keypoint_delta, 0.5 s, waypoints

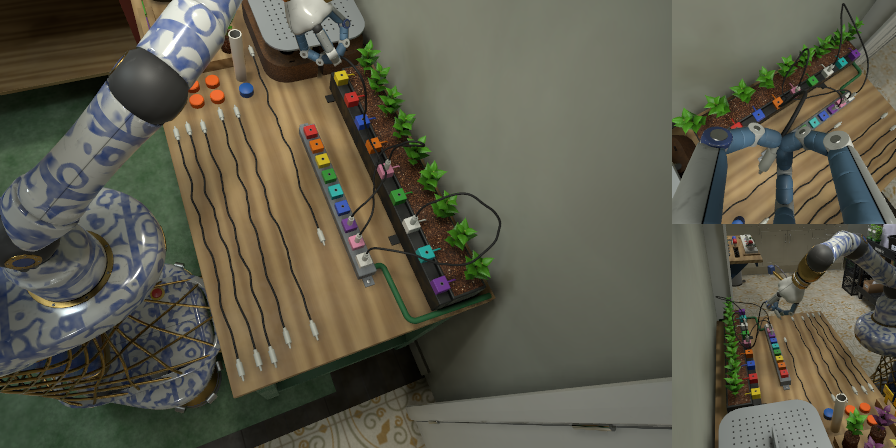R 61 623 642, 57 79 -22, -61 22 -76, 0, tips 0 -12 132, 2 2 132, -8 5 131. Base. Camera 929, 9 90 42, 100 -9 0

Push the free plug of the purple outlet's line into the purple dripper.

R577501402528473496528472482t500513492i482489484m514491488 B500500500
